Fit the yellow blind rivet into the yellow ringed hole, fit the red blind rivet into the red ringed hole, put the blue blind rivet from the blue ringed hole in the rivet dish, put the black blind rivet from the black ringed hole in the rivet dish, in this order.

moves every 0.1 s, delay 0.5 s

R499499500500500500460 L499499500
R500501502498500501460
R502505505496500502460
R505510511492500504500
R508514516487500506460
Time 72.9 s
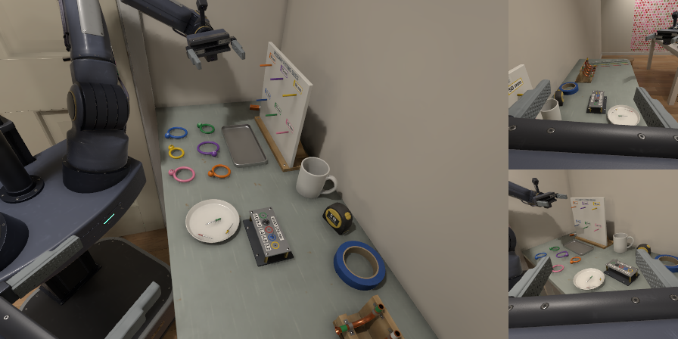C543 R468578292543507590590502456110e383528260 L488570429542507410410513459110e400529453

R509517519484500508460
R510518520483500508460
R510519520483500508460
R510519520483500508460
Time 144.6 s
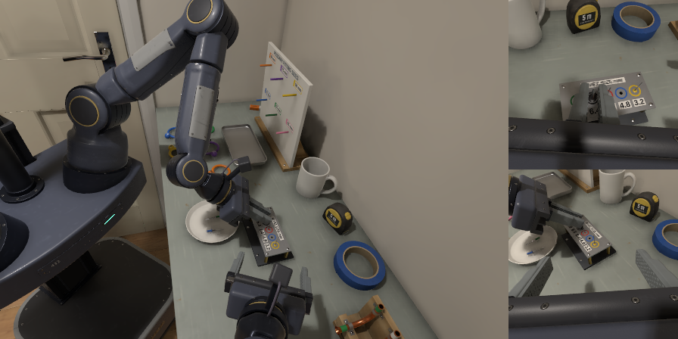C543 R522620317519547586598500478110e434575261 L523633353579562503504499400011e483543409

L499498500
L499495500
L498489500
L496484499
L490480500500500503500
L481480502499499507500
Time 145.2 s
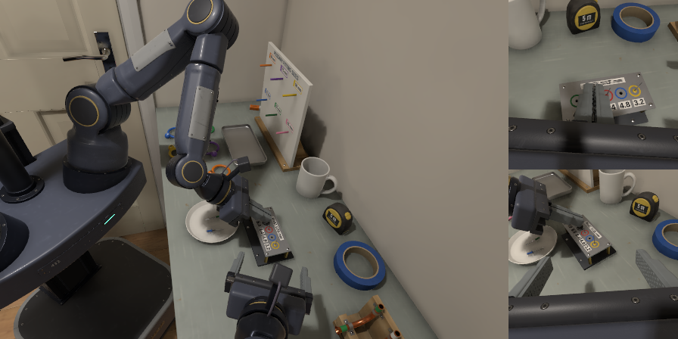C543 R522620317519547586598500478110e434575261 L523633353579561503504500400002e483543408

L476483506499498510500
L474489510499498514500
L471494513498497518500e477484523
L470498515498496519500
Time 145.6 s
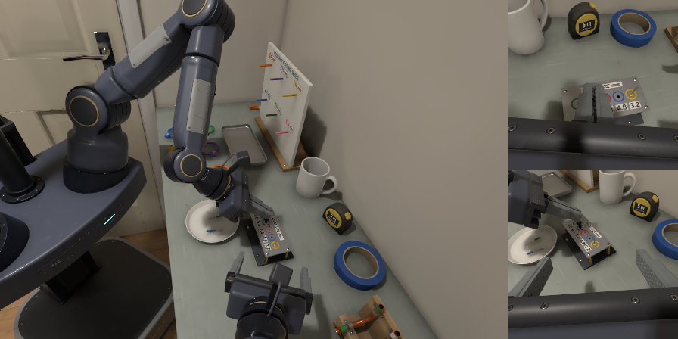C543 R522620317519547586598500478110e434575261 L522628353579562503504500400003e481540409

L470501515498496519500
L471503514498497519500
L472508514498496520500
L475514513499496520500
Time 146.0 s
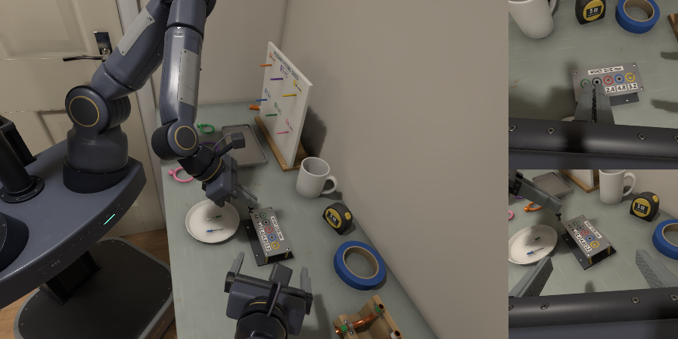C543 R522620317519547586598500478110e434575261 L512622356567574503507498400002e470531415

L478518511499496519500
L482521508499496518500
L486520506500497515500e520517506
L492515504500498510500
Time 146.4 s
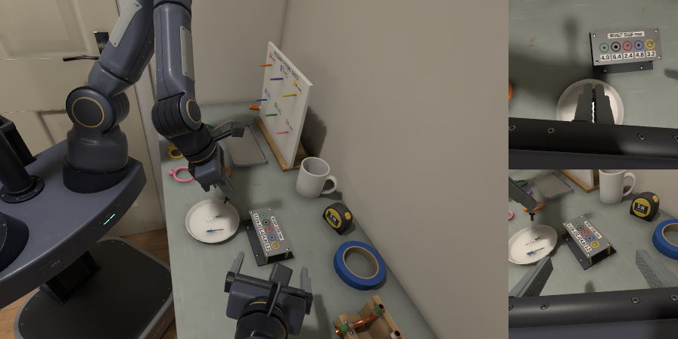C543 R522620317519547586598500478110e434575261 L499622362543590502513496401002e460525423

L496508503500499506500
hold
L499500500
hold
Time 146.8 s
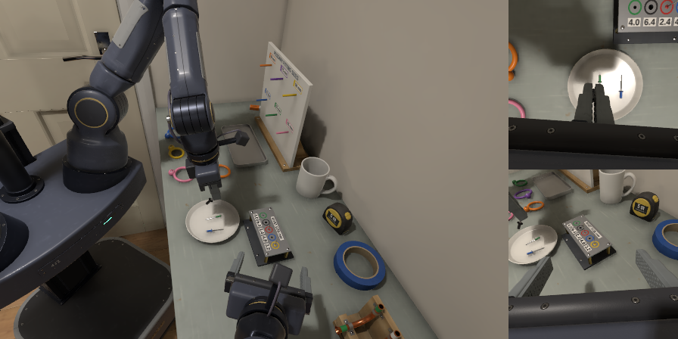C543 R522620317519547586598500478110e434575261 L490631365516599501520498402002e462528427

hold
L500506501
L501513501
L500513501
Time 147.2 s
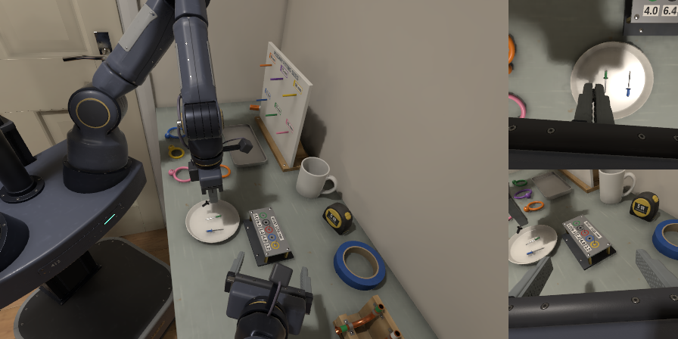C543 R522620317519547586598500478110e434575261 L489634366508600501521500402002e466532428

L499509500500500500510
L499504500500500499509
hold
hold
hold
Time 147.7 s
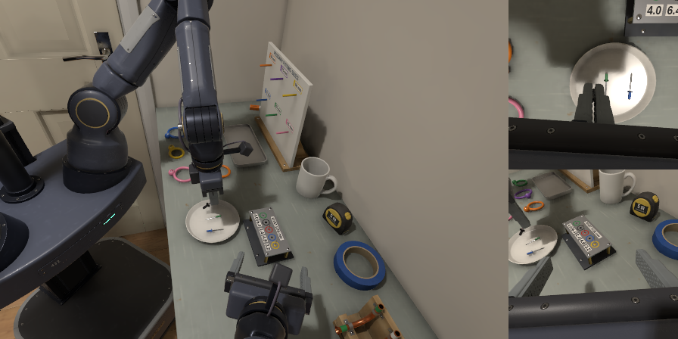C543 R522620317519547586598500478110e434575261 L489637366508600501521500402002e468534428

hold
hold
hold
hold
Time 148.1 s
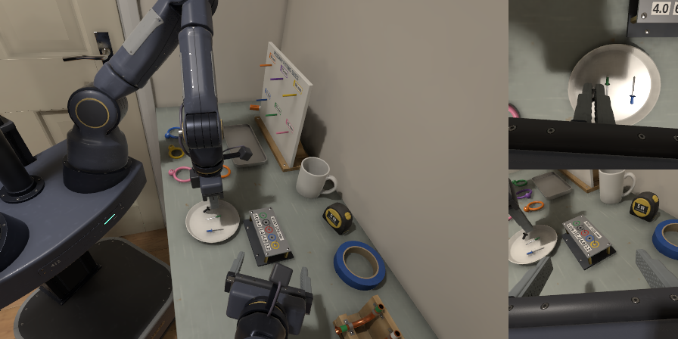C543 R522620317519547586598500478110e434575261 L489640367509600501521500402011e470535427

L499494500
L499489499
L497494494500497501500
L494502489500494502497
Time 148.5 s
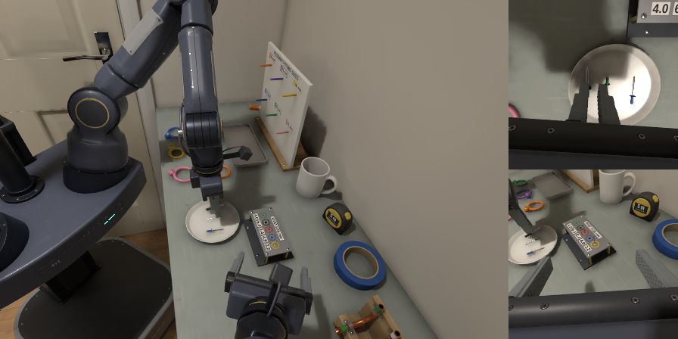C543 R522620317519547586598500478110e434575261 L489640367509600501521500402011e470535427

R499500500 L493509486500494503500
L494512487499495502500
L496509492499496501500
hold
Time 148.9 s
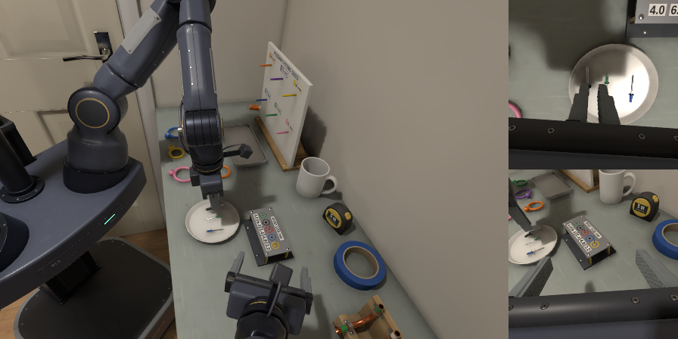C543 R522620317519547586598500478110e434575261 L489637366509600502521500402011e468533427

hold
L499499500
hold
hold
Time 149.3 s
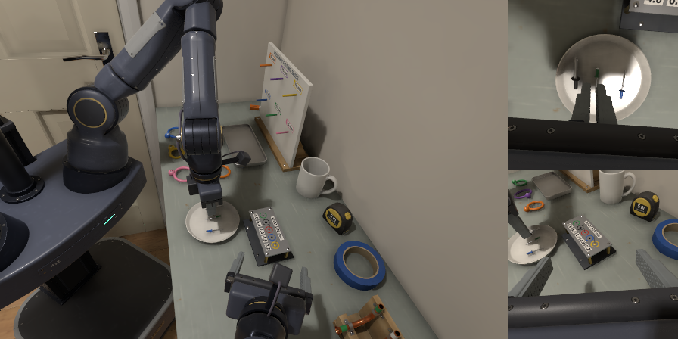C543 R522620317519547586598500478110e434575261 L487641361505600502529500404007e474537423

L499506500
L499511500
L499511500500501500500
L499507500500500500500
L499503499500498500500
L500500497500496500500
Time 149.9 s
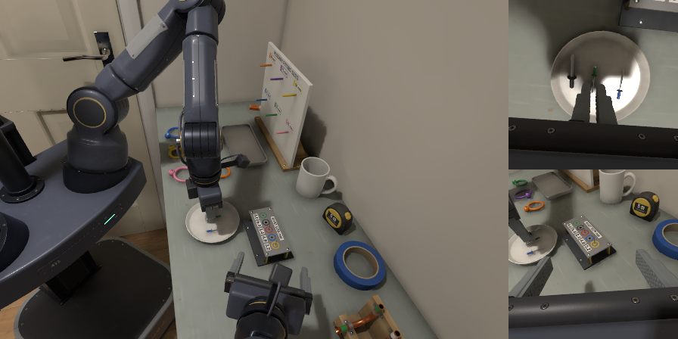C543 R522620317519547586598500478110e434575260 L487642360505600501531500405007e475537422

L500500496500495500500
L500500495500494499500
L500500495500493499500
L500500496500494500500
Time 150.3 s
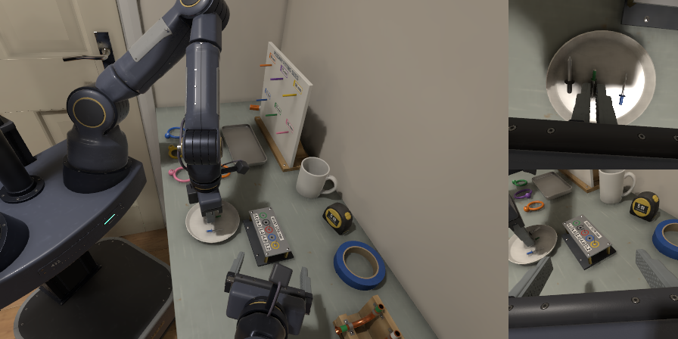C543 R522620317519547586598500478110e434575261 L487646360505600501530500405007e477540421

L500500496500495500500
L500500497500496500500
L500500498500497500500e504504500
L500499499500498500500
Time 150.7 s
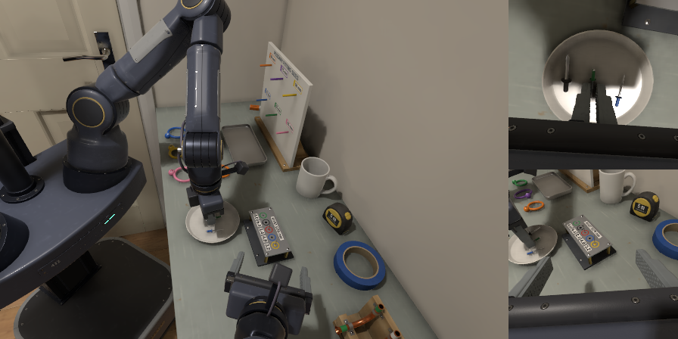C543 R522620317519547586598500478110e434575261 L487646359505600502537500407007e478540419

L500497499
L499494499
L499488500
L499484501
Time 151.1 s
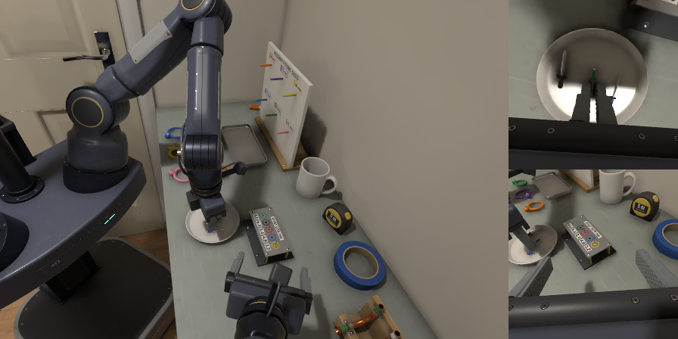C543 R522620317519547586598500478110e434575261 L488646357505600502544500410007e479540418

L499488500
hold
L499499500
hold
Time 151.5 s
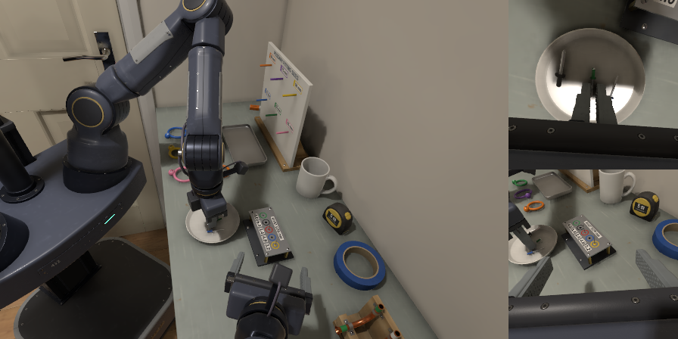C543 R522620317519547586598500478110e434575260 L488645356505600503546500411007e479540418

hold
hold
L499493500499500499500
L499483500499500498540
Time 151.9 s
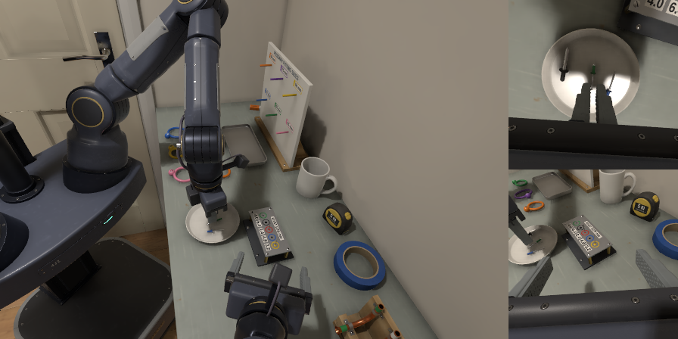C543 R522620317519547586598500478110e434575260 L488641356505600503546500411007e476538419

L499468500497500495540
L499456501494500492540
L499450501492500490540
L499450500491500489540
L499462500494500491540
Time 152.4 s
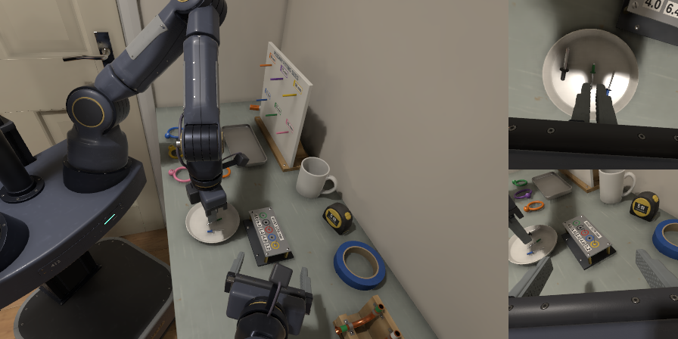C543 R522620317519547586598500478110e434575261 L488639357506600502546499411007e475537420

L499478500496500494540
L500489500498500497540
L499496500500500500540
hold
